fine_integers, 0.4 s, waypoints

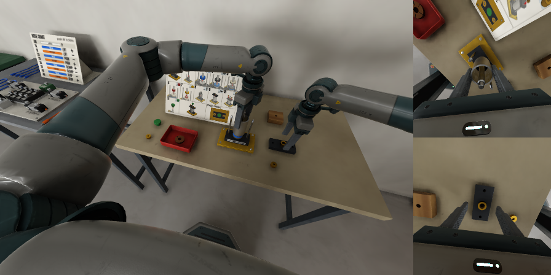R 620 -230 59, 0 0 -100, -100 1 0, 82. L 603 -10 135, 0 0 -100, 89 -46 0, 56. Base. Head 16 51. Camera 130 19 583, 60 17 -78, 27 -96 0
61951,-22986,5879,22092,-22327,-35,8176,60255,-986,13497,-26840,-16278,43,5579,0,0,0,2729,8914

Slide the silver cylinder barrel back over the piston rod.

61935,-22985,5896,22088,-22323,-22,8176,60191,-894,12958,-24286,-19950,-46,4598,-2,2,3,2717,8907
